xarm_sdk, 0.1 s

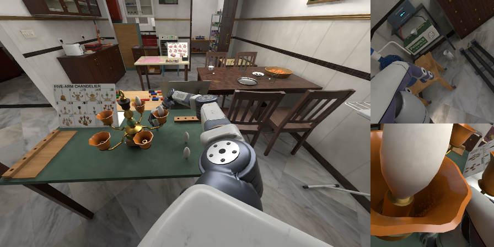R 552 -552 839, -5 29 -96, 80 58 14, 28, tips 15 26 124, 24 69 125, 6 69 125, -10 40 61, -21 40 55. L 449 551 1077, 8 4 -100, -86 -50 -9, 96, tips 15 10 124, 24 -101 126, 6 -104 125, -10 -40 66, -22 -39 59. Base. Head -63 40. Camera 89 -76 1374, 35 -68 -64, -89 -46 0
right.set_servo_cartesian([552.1, -552.4, 838.6, 171.8, -14.9, 128.1])
right.set_gripper_position(249)
right.move_thumb(15.4, 25.7, 124.0)
right.move_index(23.7, 68.6, 125.0)
right.move_middle(6.3, 69.0, 124.7)
right.move_ring(-9.8, 40.1, 60.8)
right.move_little(-20.8, 39.8, 55.4)
left.set_servo_cartesian([448.8, 551.0, 1076.5, -175.0, -0.3, -59.6])
left.set_gripper_position(850)
left.move_thumb(14.9, 10.4, 123.5)
left.move_index(23.7, -100.9, 125.9)
left.move_middle(6.2, -104.1, 125.0)
left.move_ring(-9.9, -40.1, 65.8)
left.move_little(-21.6, -39.4, 59.3)
base.move(0.0, 0.0, 0.0)
head.move(-62.6, 39.7)

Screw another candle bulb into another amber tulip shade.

right.set_servo_cartesian([546.8, -558.6, 846.5, 171.8, -14.9, 128.1])
right.set_gripper_position(118)
right.move_thumb(16.5, 38.8, 121.1)
right.move_index(22.8, 61.2, 123.2)
right.move_middle(6.2, 62.6, 122.8)
right.move_ring(-9.9, 40.0, 58.7)
right.move_little(-20.8, 39.6, 53.8)
left.set_servo_cartesian([448.7, 551.0, 1076.6, -174.9, -0.3, -59.6])
left.move_thumb(15.0, 10.6, 123.5)
left.move_index(23.9, -104.1, 124.7)
left.move_middle(6.2, -104.4, 125.4)
left.move_ring(-9.9, -40.0, 65.7)
left.move_little(-21.3, -39.4, 59.4)
base.move(0.1, 0.1, 0.0)
